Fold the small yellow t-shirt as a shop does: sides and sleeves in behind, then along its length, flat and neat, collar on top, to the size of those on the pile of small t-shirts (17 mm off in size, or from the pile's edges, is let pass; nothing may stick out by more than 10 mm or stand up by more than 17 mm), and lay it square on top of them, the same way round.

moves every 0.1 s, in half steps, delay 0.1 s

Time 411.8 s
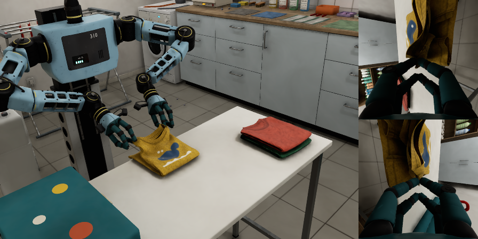C528 R445655505568550447533414461000t519495630i519510631m481505631r481496632e346599499 L478656533542550424467586538000t519505630i519490632m481496631r481504631e500597628

R495528507492500493500e507520505 L494528505492500493500
R496524506492500493500 L495526507493500495500
R496522505 L496522505495500494500
R497516504496500497500
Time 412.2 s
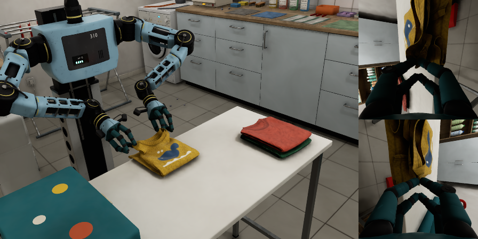C528 R444660506570545444529411466000t519495630i519510631m481505631r481496632e347602500 L478660534544545422470589534000t519505630i519490632m481496631r481504631e499601627

hold
L499502503
hold
R498498501
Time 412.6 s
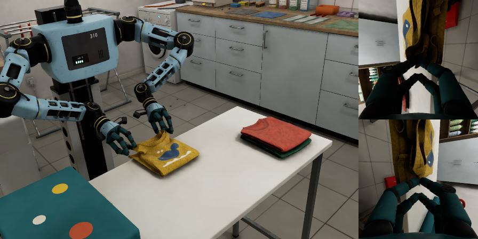C528 R444662506571543444529410466000t519495630i519510631m481505631r481496632e348603500 L477662534545543422472590534000t519505630i519490632m481496631r481504631e498602627

hold
R498498501499500498500 L498498501498500501500
R495500503 L496498502497500499500
R491500505496500497500 L494500505
R489500505496500497500 L490500507496500497500
